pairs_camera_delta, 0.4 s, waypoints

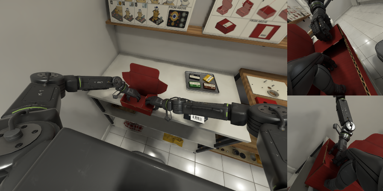R 43 71 663, -31 38 87, -79 -61 -2, 46, tips 14 10 105, 17 67 105, 3 69 105, -10 66 102, -23 67 92. L -74 35 740, 1 57 82, -100 -5 5, 49, tips 13 -9 104, 18 -70 105, 3 -70 105, -10 -71 102, -23 -72 92. Base. Head 18 55. Camera 1420, 0 -57 -82

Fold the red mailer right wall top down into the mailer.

R: position x=+6 y=+3 z=+11 rotation rx=-7.3 ry=+7.7 rz=-11.1 grip=-13 thumb thumb_x=-1 thumb_y=+9 thumb_z=-1 index index_x=+0 index_y=-6 index_z=+0 middle middle_x=+0 middle_y=-5 middle_z=+0 ring ring_x=+0 ring_y=-2 ring_z=+0 little little_x=+0 little_y=-5 little_z=+0 | L: position x=+1 y=+8 z=+8 rotation rx=-0.3 ry=+1.5 rz=-0.7 grip=-15 thumb thumb_x=-2 thumb_y=-8 thumb_z=+0 index index_x=+0 index_y=+0 index_z=+0 ring ring_x=+0 ring_y=+0 ring_z=+0 little little_x=+0 little_y=+0 little_z=+0 | base forward=+0 left=+0 turn_left=+0.0
